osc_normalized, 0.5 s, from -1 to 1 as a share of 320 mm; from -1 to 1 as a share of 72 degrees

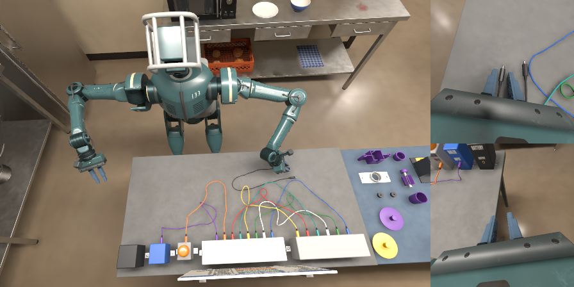R 412 -413 172, 61 19 -77, 29 -96 0, 22. L 356 517 20, 7 63 -77, 100 -8 2, 22. Base. Camera 755 129 1159, -45 0 -89, 6 100 -2

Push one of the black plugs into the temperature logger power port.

[0.000, 0.000, 0.000, 0.000, 0.000, 0.000, 0.59, 0.002, 0.011, -0.013, 0.000, 0.000, 0.000, 0.99, 0.000, 0.000, 0.000]
